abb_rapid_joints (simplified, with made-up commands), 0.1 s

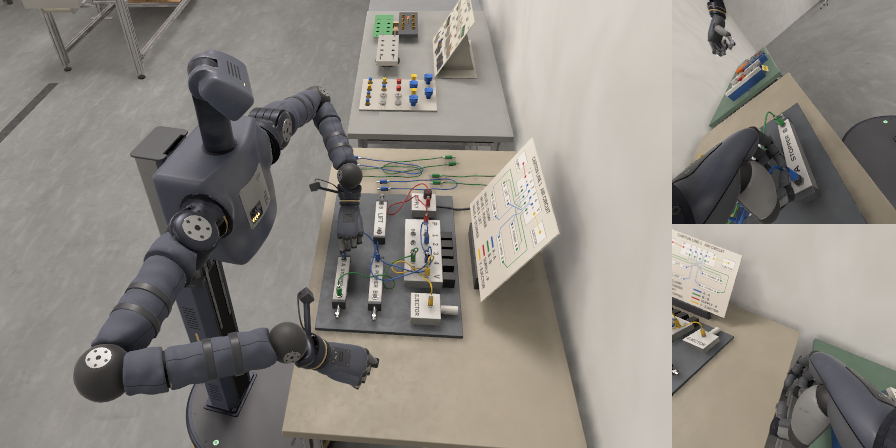R joints 56 91 -62 125 87 -44 31, 440 -300 243, -6 34 -94, 98 18 0, 12, tips 17 28 106, 17 66 108, 6 44 74, -10 40 66, -21 39 59. L joints 3 76 -41 136 73 -39 -29, 276 185 84, -2 -7 -100, -27 96 -6, 0, tips 18 -37 105, 19 -56 107, 7 -45 62, -10 -43 56, -22 -42 51. Torso joints 748. Base. Camera 649 -961 1250, -24 71 -66, 96 29 -4
T_ROB_R: MoveAbsJ [56.0,91.0,-61.9,125.0,87.2,-43.6,30.9], v10, fine, tool0;
T_ROB_R: g_MoveTo 11.9;
T_ROB_R: Set_thumb [17.1,27.9,106.5];
T_ROB_R: Set_index [17.4,66.0,108.1];
T_ROB_R: Set_middle [6.5,43.7,74.3];
T_ROB_R: Set_ring [-10.0,40.3,66.2];
T_ROB_R: Set_little [-21.0,39.2,59.3];
T_ROB_L: MoveAbsJ [2.9,76.4,-41.1,136.3,73.3,-39.0,-29.5], v10, fine, tool0;
T_ROB_L: g_MoveTo 0.0;
T_ROB_L: Set_thumb [17.6,-37.1,105.4];
T_ROB_L: Set_index [18.9,-55.5,107.3];
T_ROB_L: Set_middle [6.7,-45.3,62.4];
T_ROB_L: Set_ring [-9.9,-42.9,55.6];
T_ROB_L: Set_little [-22.0,-42.1,50.9];
Set_torso [748.0];
Set_base [0.0,0.0,0.0];

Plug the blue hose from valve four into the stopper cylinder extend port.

T_ROB_R: MoveAbsJ [56.1,90.7,-61.8,124.8,87.1,-43.8,31.0], v20, fine, tool0;
T_ROB_R: g_MoveTo 11.8;
T_ROB_R: Set_thumb [17.1,28.4,106.6];
T_ROB_R: Set_index [17.4,65.9,108.0];
T_ROB_R: Set_middle [5.7,43.7,74.0];
T_ROB_R: Set_little [-20.7,39.2,59.3];
T_ROB_L: MoveAbsJ [2.5,75.6,-41.7,135.0,73.0,-38.8,-30.5], v60, fine, tool0;
T_ROB_L: Set_thumb [18.3,-42.6,102.9];
T_ROB_L: Set_index [19.8,-50.4,104.7];
T_ROB_L: Set_middle [6.7,-44.5,63.0];
T_ROB_L: Set_ring [-10.2,-42.3,55.8];
T_ROB_L: Set_little [-21.7,-42.1,51.0];
